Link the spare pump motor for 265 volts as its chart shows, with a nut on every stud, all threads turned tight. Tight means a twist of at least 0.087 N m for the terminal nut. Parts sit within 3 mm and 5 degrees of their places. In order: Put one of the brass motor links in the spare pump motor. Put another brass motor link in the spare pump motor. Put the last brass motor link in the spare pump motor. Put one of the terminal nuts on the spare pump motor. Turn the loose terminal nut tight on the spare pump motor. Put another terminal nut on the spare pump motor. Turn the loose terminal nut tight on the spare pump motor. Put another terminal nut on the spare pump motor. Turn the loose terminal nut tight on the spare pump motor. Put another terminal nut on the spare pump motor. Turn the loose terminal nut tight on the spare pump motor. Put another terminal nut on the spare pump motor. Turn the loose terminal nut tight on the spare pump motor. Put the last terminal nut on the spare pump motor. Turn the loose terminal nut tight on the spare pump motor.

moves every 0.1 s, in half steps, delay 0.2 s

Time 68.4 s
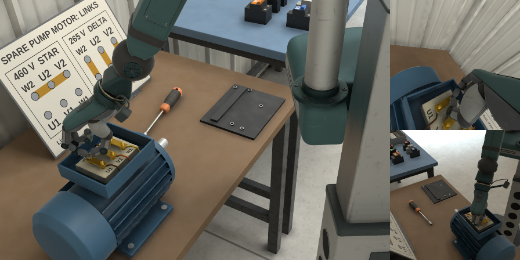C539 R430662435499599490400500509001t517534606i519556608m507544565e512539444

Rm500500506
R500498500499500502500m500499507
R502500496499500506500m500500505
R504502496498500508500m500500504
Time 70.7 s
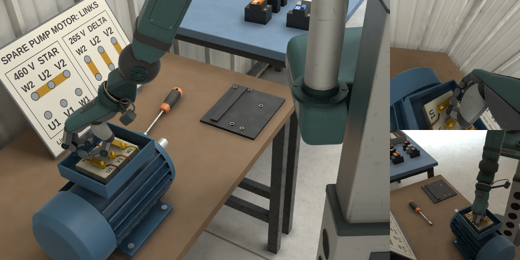C539 R430662434494599489401495509000t518536605i519557608m507544569e513539444

hold
Rm500501498
hold
hold
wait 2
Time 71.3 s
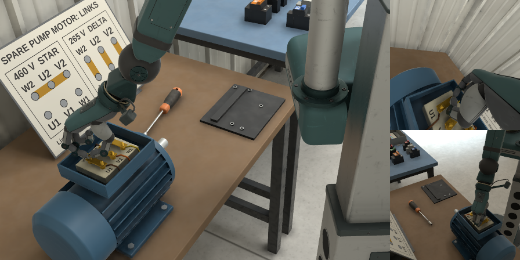C539 R430662434494599489401495509000t518536606i519557608m507545564e513539444

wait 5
Ri500499499m500500501
Rt500498500i500504500m500500502
Rt499497500i501505500m500500503
R500500500t496498500i504503500m500500503
Rt493500500i507500500m500500503
Rt491501500i508497500
Rt494502500i506496500m500500502
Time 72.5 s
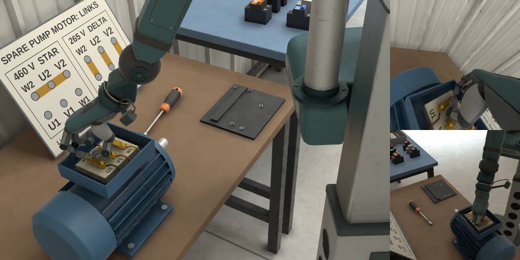C539 R431662434494599489401495509004t516534605i521561608m507544568e512539444

Rt498503500i501495500
Rt502506499i497494499
Rt504507499i495493498m500500501
Rt505505499
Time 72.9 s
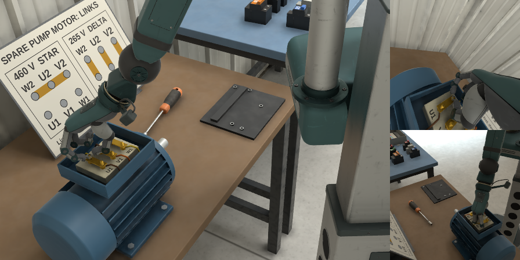C539 R431662434494599489401495509000t509536605i527556608m507544570e512539444

Ri498497498
Rt505504498i498497498m500500501
Rt505503498i497497498
Rt505503497i496497497
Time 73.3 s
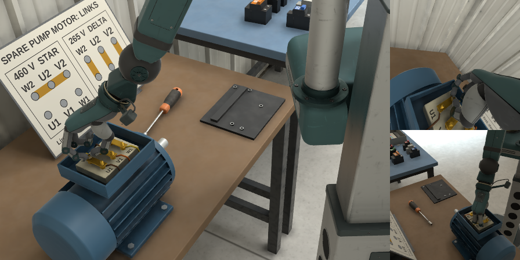C539 R431662434494599489401495509000t511538606i525555608m507544571e513539444

Rt506504497
Ri497496497
Rt505505498i498496498
Rt503505498
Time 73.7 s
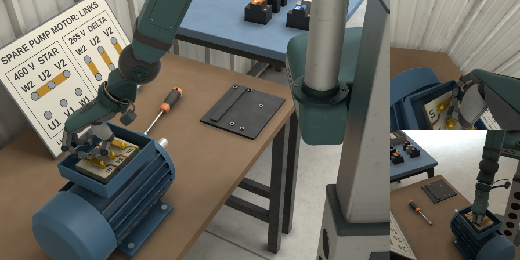C539 R430662434494599489401495509000t516536606i521556608m507544571e512539444

Rt502499500i499501500
Rt502498499i499504500
Rt501497499i499505500
Rt498498499i502504499
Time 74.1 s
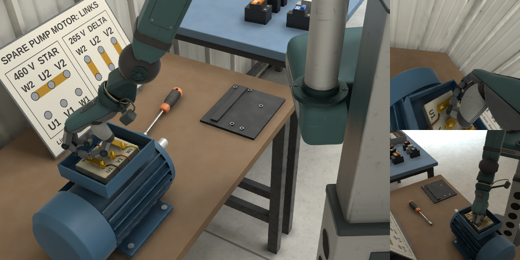C539 R430662434494599489401495509000t519536606i519557608m507544571e513539444

Rt493499500i506501500
Rt490501501i509498500
Rt491502500i508496500
Rt495503500i503495499
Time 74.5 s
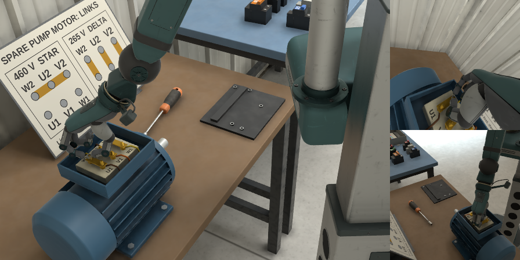C539 R431662434494599489401495509004t515534605i522561608m507544571e512539444

Rt501505499i499494499
Rt504507499i496493498
Rt505505499i496494499
Ri497497499
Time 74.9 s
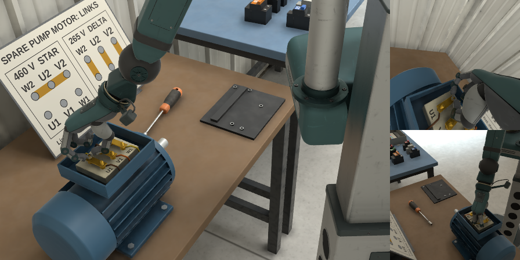C539 R431662434494599489401495509000t510537605i527555607m507544571e512539444

Rt504504498
Rt504504498i497497498
Rt505504498i497497498
Rt506504497i497497497
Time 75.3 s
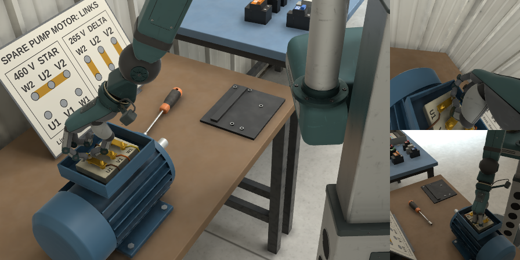C539 R431662434494599489401495509000t512537606i524554608m507544571e513539444

Rt506504497i497497497
Ri497496497
Rt504505497
Rt501500500i498500500
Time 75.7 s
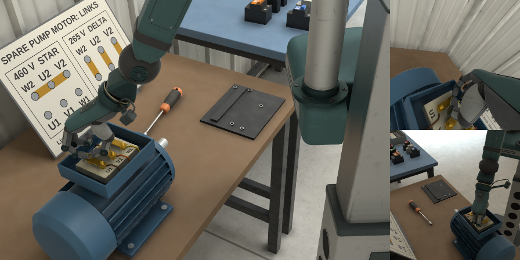C539 R430662434494599489401495509000t517536606i521556608m507544571e513539444

Rt502499499i499503500
Rt501497499i499505500
Rt500498499i501505500
Rt495498500i504502500
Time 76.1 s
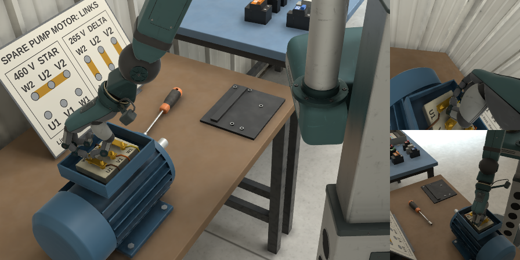C539 R431662434494599489401495509001t519535606i518558608m507544571e513539444

Rt491500500i508499500
R500500500t490502500i509496500
Ri506496500
Rt499504500i501495499
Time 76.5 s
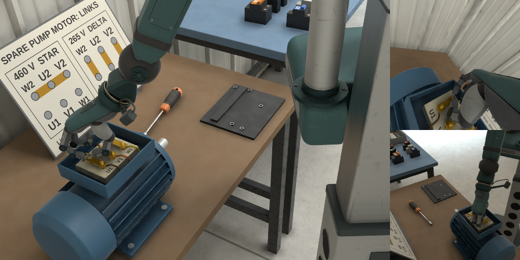C539 R431662434494599489401495509004t513534605i524561608m507544571e512539444

Rt503506499i496493498
Rt505507499i495493498
Rt505505499
Ri498497499
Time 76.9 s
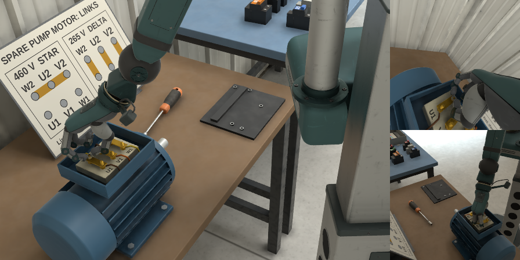C539 R431662434494599489401495509000t510537605i526554607m507544571e512539444

Rt505504498i497497498
Rt505504498
Rt506504497i497497497
Rt506504497i497497497
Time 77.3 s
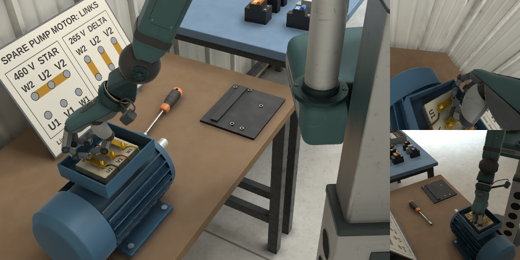C539 R431662434494599489401495509000t512537607i524555609m507544571e513539444

hold
Rt505504498i498496498
hold
Rt502499500i499501500
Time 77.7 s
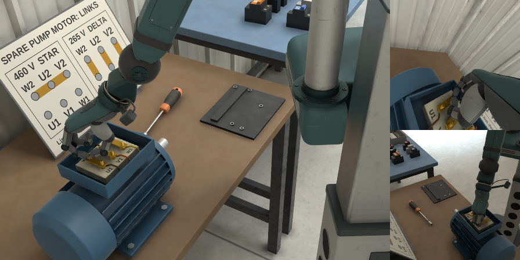C539 R431662434494599489401495509000t517536606i520557608m507544571e512539444

Rt502498499i499504500
Rt500497499i499505500
Rt497498500i503504500
Rt492499500i506500500
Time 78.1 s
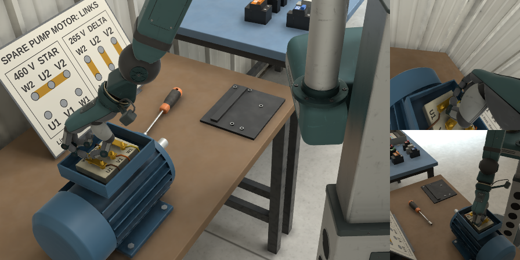C539 R431662434494599489401495509001t519535605i519559608m507544571e512539444

Rt490501501i509497500
Rt492502500i507496500
Rt497504500i503495499
Rt502506499i498494499
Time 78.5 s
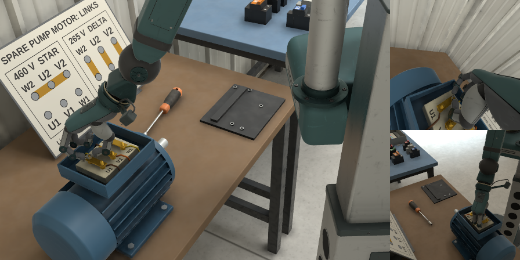C539 R430662434494599489401495509003t511534606i526559608m507544571e512539444

Rt504507499i495493498
Rt505505499
hold
Ri498497498
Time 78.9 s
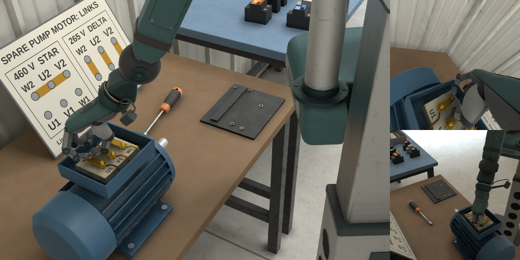C539 R431662434494599489401495509000t510538606i525554608m507544571e512539444

Rt505504497i498497497
Rt505504497i497497497
Rt506504497i497497497
Rt505504497i496496498
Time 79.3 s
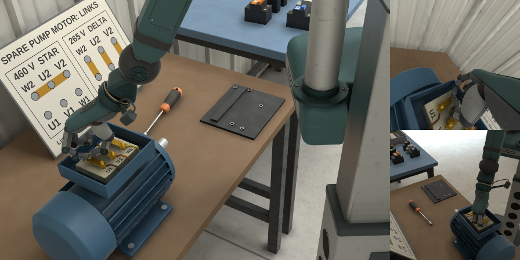C539 R431662434494599489401495509000t513537607i524555608m507544571e512539444

Rt505505497i497496498
hold
Rt502500499i499501499
Rt501498499i499504500
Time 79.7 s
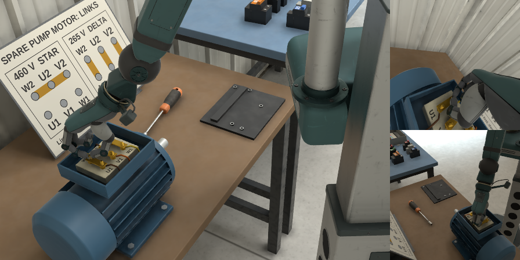C539 R430662434494599489401495509000t517536606i519556608m507544571e512539444

Rt501497499i499505500
Rt499498499i502504500
Rt495499500i506501500
Rt491501500i509498500
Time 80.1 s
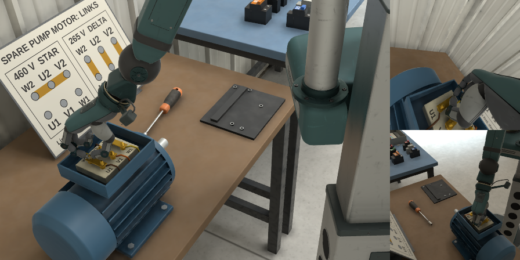C539 R430662434494599489401495509003t519534605i518560608m507544571e512539444

Rt490502501i508497500
Rt494503500i504496499
Rt499505500i499495499
Rt504506499i496493499
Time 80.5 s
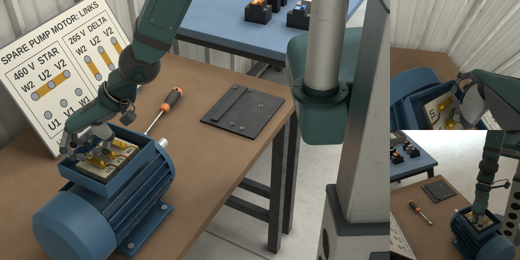C539 R430662434494599489401495509002t510535605i527559608m507544571e512539444

Rt505506499i496493499
R500500500t505504499i497496499
hold
Rt506503498
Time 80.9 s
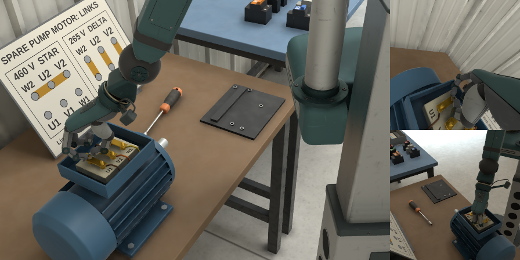C539 R431662434494599489401495509000t510538606i525554608m507544571e512539444

Ri497497497
Rt506504497i496497497
Rt506504497
Rt506504497i497496498
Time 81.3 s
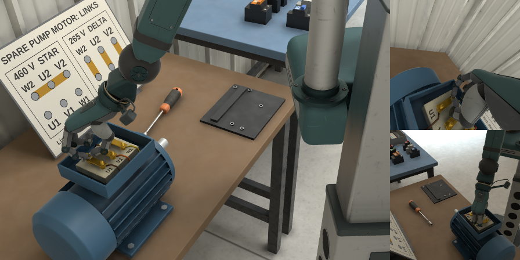C539 R430662435494599489401495509000t513537606i523555608m507544571e512539444

hold
hold
Rt502499500i499502500
Rt502498499i499505499
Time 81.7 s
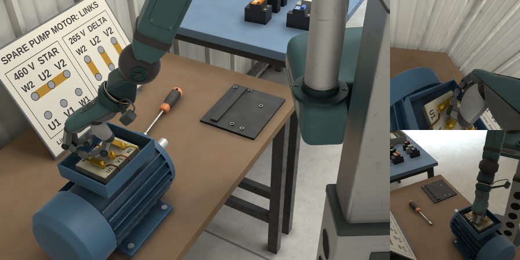C539 R430662434494599489401495509000t518536606i519556608m507544571e512539444

Rt500498500i500505500
Rt496498500i504503500
Rt492500500i508500500
Rt490501500i509497500
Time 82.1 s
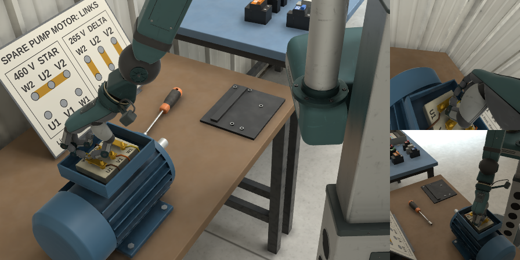C539 R430662434494599489401495509004t519534605i518561608m507544571e512539444

Rt493502500i506496500
Rt497504500i501495500
Rt502506499i497494498
Rt505507499i496493498
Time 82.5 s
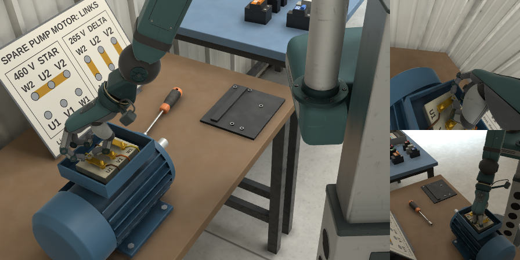C539 R430662434494599489401495509001t509535605i528558608m507544571e512539444

Rt505504499
Ri497497499
Rt505504498
Rt505504498i496497498
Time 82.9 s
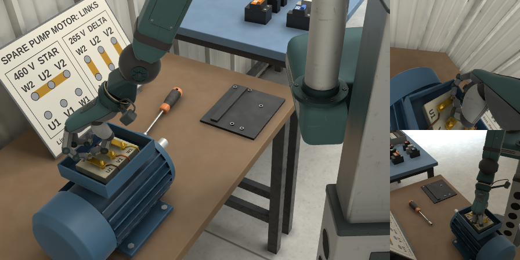C539 R431662435494599489401495509000t510538606i526554608m507544571e512539444

Rt506504498
Rt506504497i497497497
Rt506504497
Ri498496497
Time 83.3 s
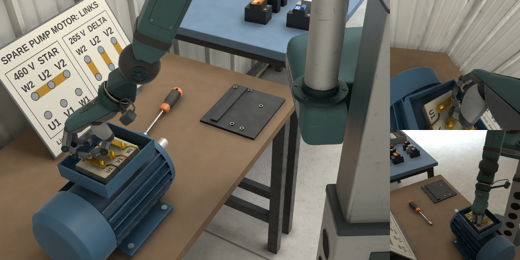C539 R430662434494599489401495509000t514537607i522556608m507544571e512539444

Rt504504498i499496498
Rt502499500i498501500
Rt502498500i499504500
Rt501497499i499505500
